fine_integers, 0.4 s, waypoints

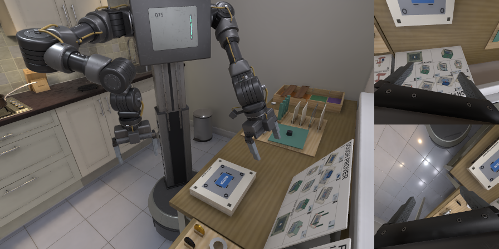R 491 -259 1003, 0 0 -100, 0 100 0, 110. L 622 166 1016, 16 33 -93, -35 90 26, 110. Base. Camera 1083 -246 1413, -85 25 -47, 31 95 -6
49070,-25899,100316,-2,-31404,-17,11000,62245,16631,101557,-4743,28525,4485,11000,0,0,0

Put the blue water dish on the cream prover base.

49081,-25849,100311,-3,-31408,-4,11000,62126,23133,99015,-5796,24343,5654,11000,0,0,1
